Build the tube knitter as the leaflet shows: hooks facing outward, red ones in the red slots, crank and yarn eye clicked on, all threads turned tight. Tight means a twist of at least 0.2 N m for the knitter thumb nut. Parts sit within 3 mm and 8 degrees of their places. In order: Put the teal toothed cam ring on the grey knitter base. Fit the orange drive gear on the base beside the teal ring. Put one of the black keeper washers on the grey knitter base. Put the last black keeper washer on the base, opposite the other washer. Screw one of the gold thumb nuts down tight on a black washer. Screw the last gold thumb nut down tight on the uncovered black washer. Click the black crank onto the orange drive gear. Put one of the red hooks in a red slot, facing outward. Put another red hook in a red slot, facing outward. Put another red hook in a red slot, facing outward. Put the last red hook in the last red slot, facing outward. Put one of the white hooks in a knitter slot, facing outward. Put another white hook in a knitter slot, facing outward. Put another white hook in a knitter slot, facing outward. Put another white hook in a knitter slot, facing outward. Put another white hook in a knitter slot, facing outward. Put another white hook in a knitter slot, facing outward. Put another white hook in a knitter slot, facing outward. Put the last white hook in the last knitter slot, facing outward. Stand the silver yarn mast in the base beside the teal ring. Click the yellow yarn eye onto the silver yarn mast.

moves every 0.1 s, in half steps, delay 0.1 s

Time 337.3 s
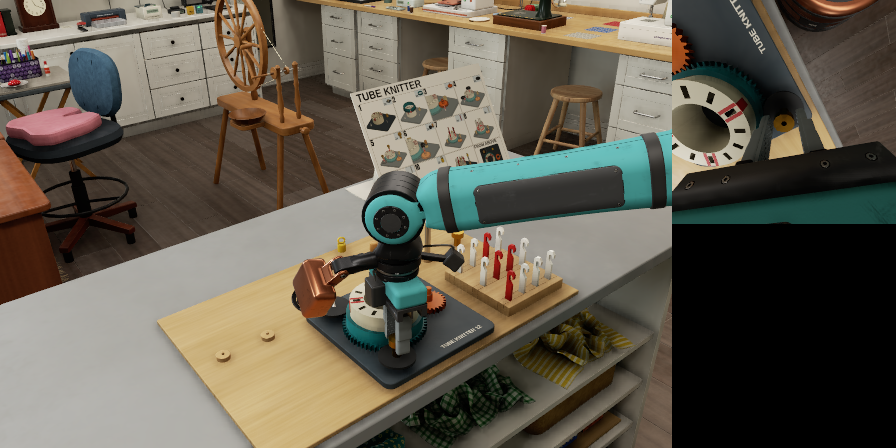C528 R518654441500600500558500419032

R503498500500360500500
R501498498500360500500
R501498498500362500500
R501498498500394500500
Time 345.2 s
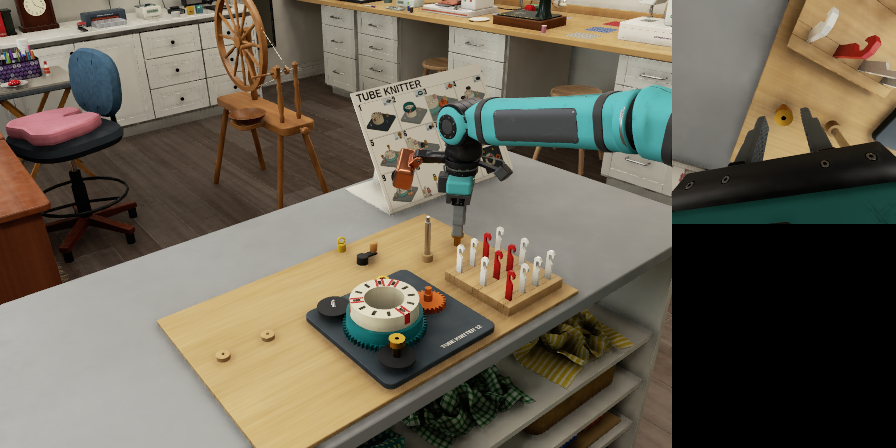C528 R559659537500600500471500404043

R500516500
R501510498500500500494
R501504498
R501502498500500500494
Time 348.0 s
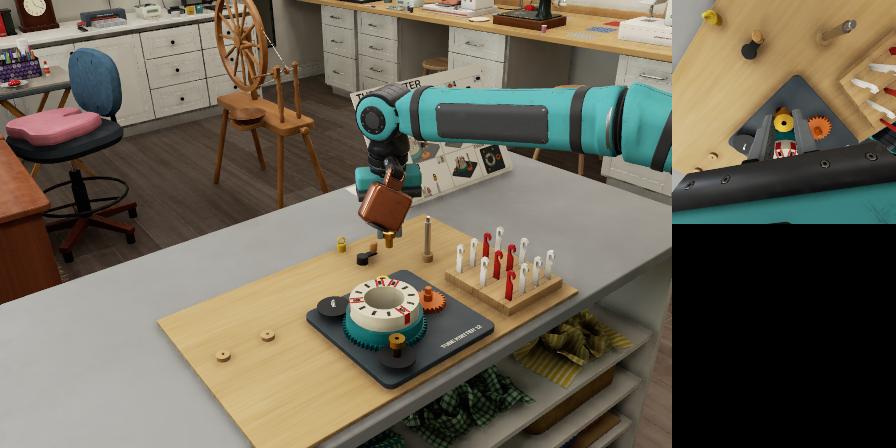C528 R516641496500600500598500521023

R403530407499412502500
R418526421499424502500
R432524432499436502500
R442522442500444500500
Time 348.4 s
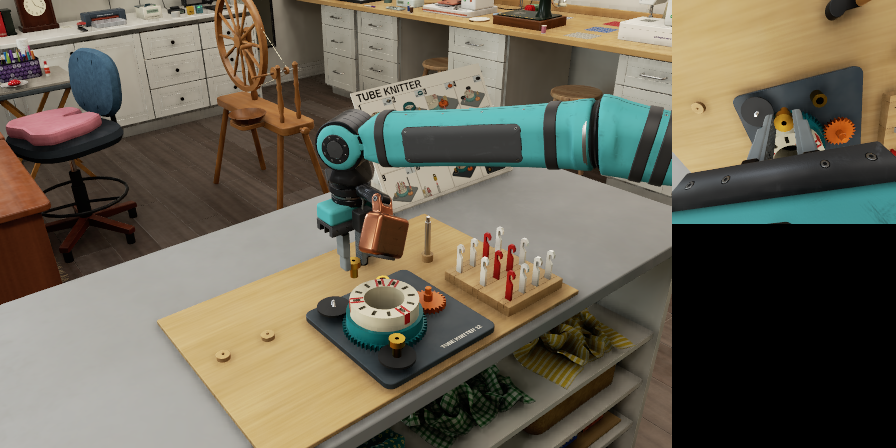C528 R499646481500600500575500566023

R454522455500452500500
R468520467500462500500
R485512481499476502500
hold
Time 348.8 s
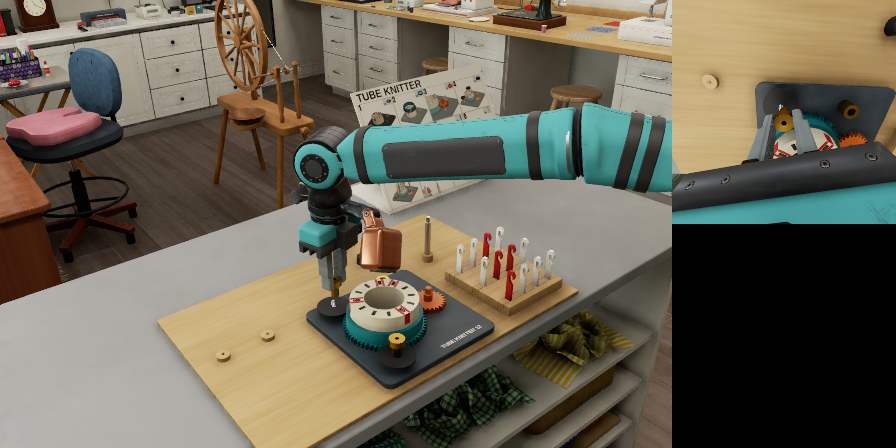C528 R494650476500600500560500580023

hold
R503498500500500500500
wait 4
R504496501
hold
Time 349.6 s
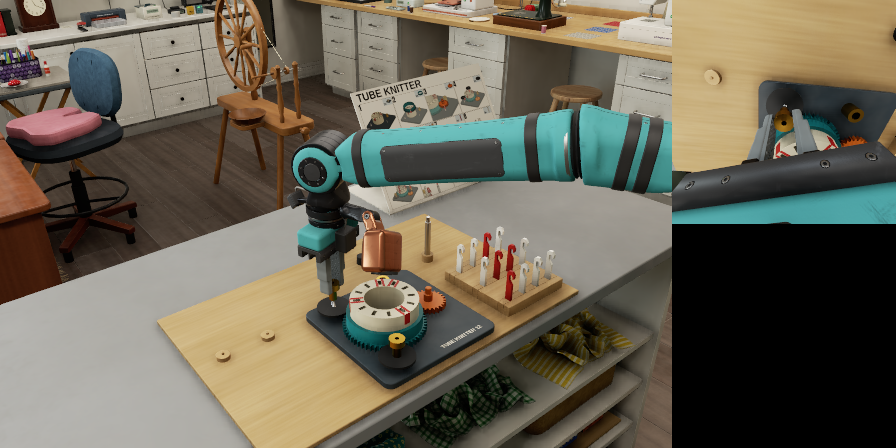C528 R494650476500600500559500581023

hold
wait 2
R503502500
R503510500
R503516500
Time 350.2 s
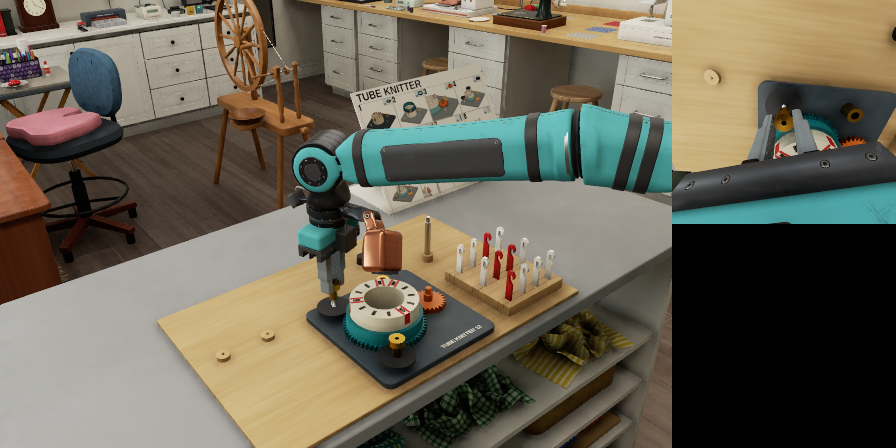C528 R494651476500600500559500581023

R503518500
hold
hold
R506500500
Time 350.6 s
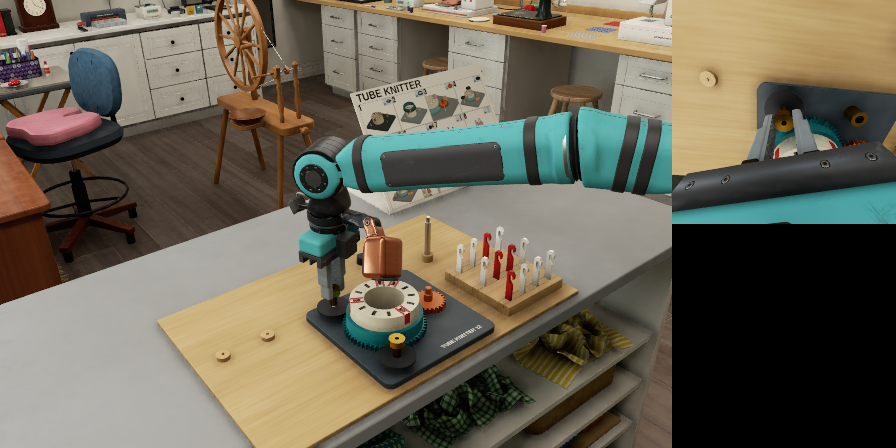C528 R494653476500600500559500581023

hold
hold
R506500500500546500500
R506500500500594500500
R506500500500632500500
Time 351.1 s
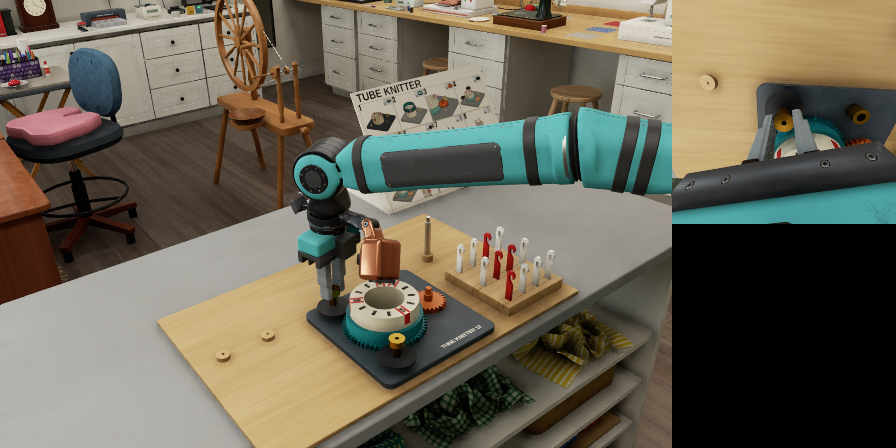C528 R494653476500600500580500560023

R504500498500644500500
R504500498498646499500
R504500498498646499500
R504500498500648500500
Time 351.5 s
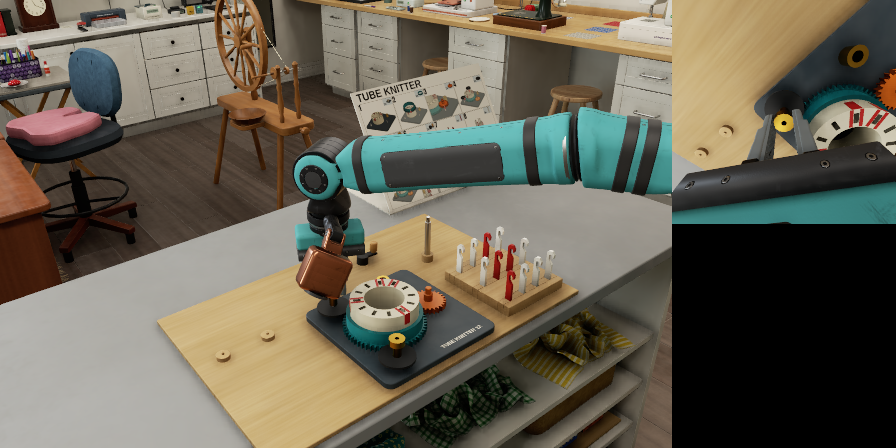C528 R494653476500600500600500492023

R506500500500648500500
R503500500500648500500
R503500500498648499500
R503500500500648500500
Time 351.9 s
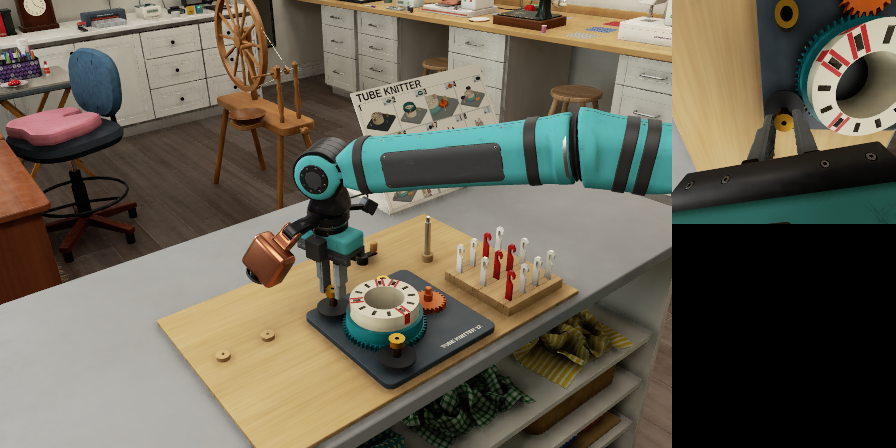C528 R494653476500600500561500420023

R503500500500648500500
R503500500500648500500
R503500500500648500500
R503500500500648500500
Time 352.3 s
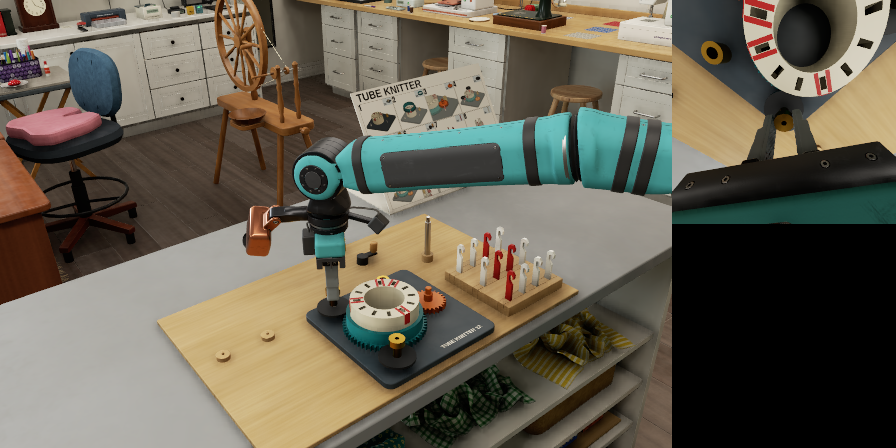C528 R494653476500600500471500404023

R503500500500648500500
R503500500500648500500
R503500500500648500500
R504500501500648500500
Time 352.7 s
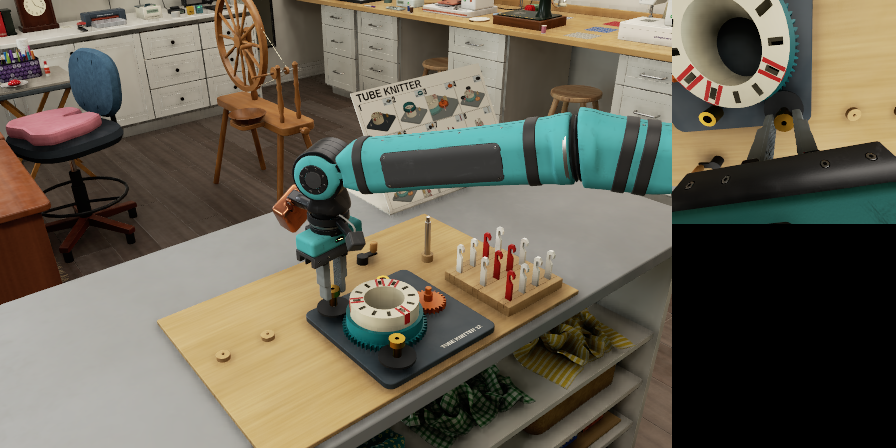C528 R494653476500600500414500448023

R504500501500648500500
R504500501500648500500
R504500501500648500500
R504500501500648500500
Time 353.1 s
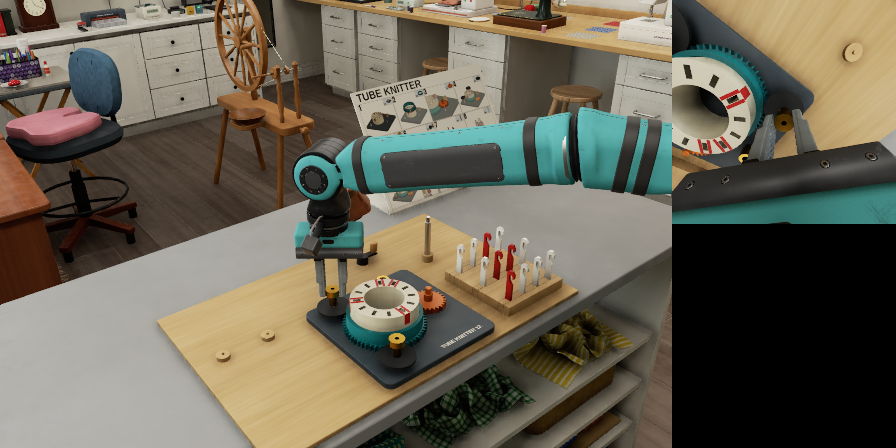C528 R494653476500600500408500539023

R504500501500648500500
R504500501500648500500
R504500501500648500500
R504500501500648500500
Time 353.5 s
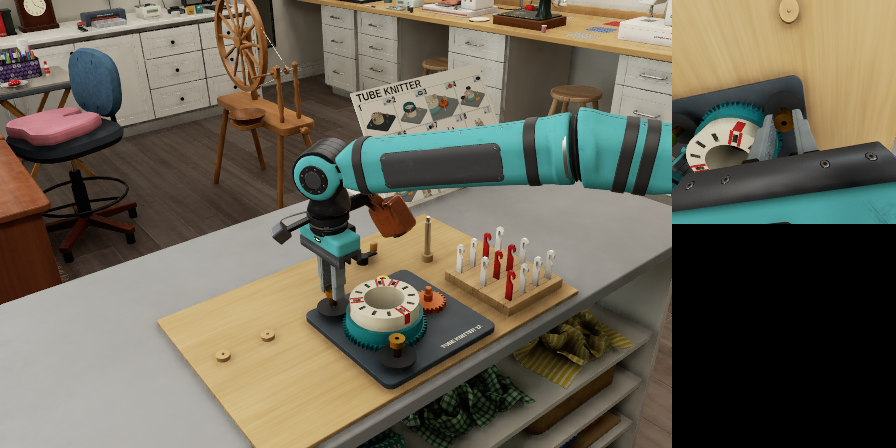C528 R494653476500600500468500595023

R504500501500640500500
R504500501500602500500
hold
hold
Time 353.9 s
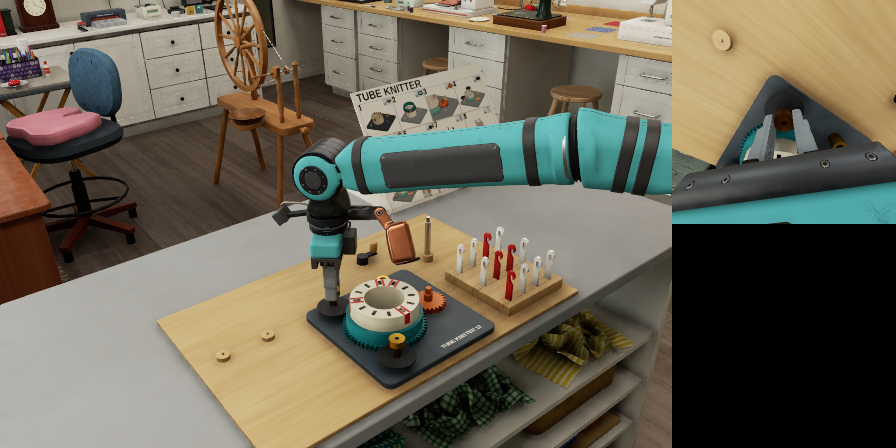C528 R494653476500600500521500598023

hold
R506500500500502500500
hold
hold
R506498500500454500510
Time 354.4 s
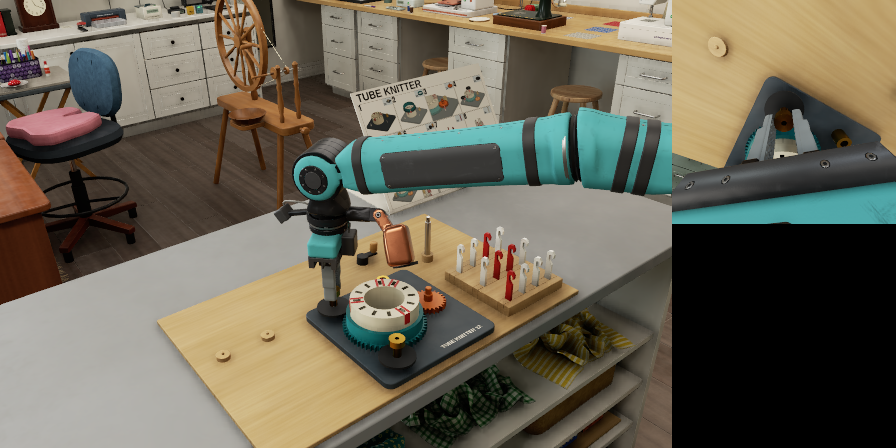C528 R494653476500600500522500598023

R506498500500408500509
R504498501500370500500
R503496500500358500500
R501496498500356500500
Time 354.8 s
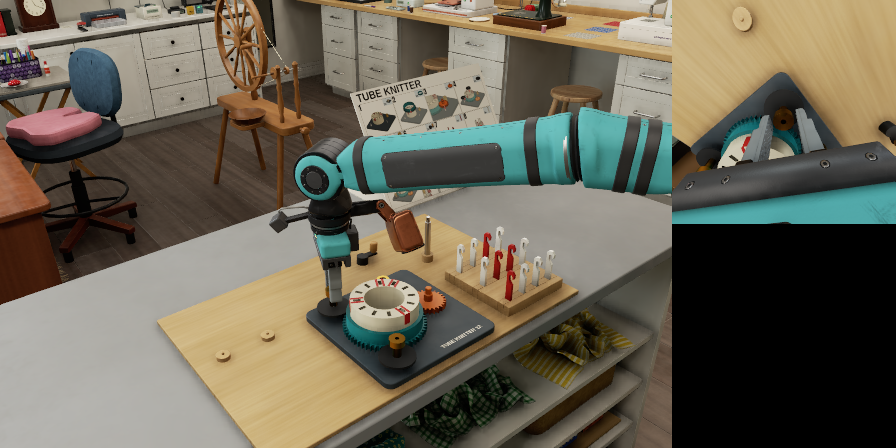C528 R494653476500600500454500589032

R501496498500354500500
R501498498500354500500
R503498500502354501500
R503498500502356501500
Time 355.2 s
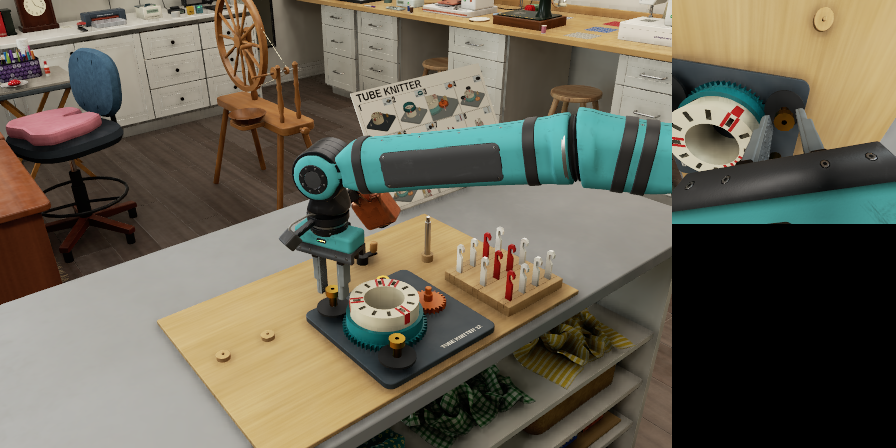C528 R494654476500600500403500525032

R503496500502356501500
R503496500500356500500
R503498500500354500500
R503498500499354502500
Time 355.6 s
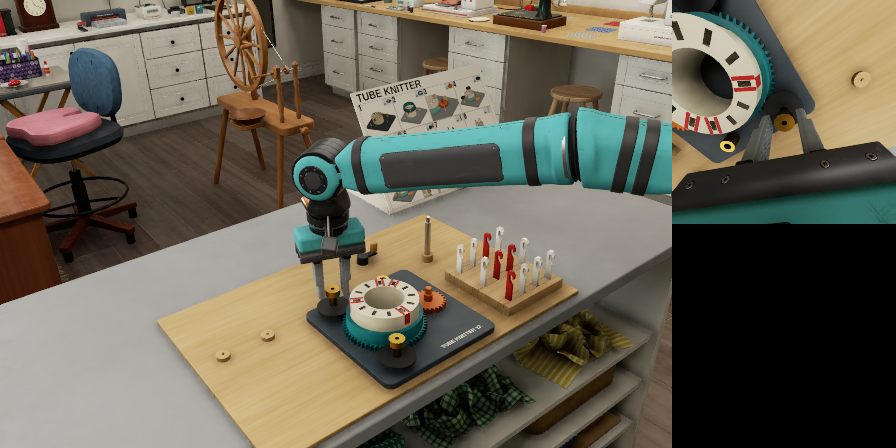C528 R494653476501600500416501446032

R503498500499354502500
R503496500499356502500
R503496500499356502500
R503496500499356502500
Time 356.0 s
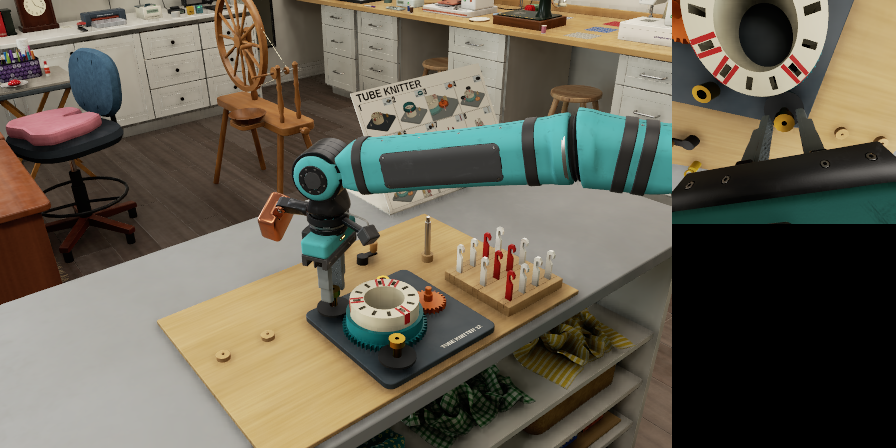C528 R494653476500600500473500404032

R503498500499354502500
R503498500500354500500
R503498500500354500500
R503496500500356500500
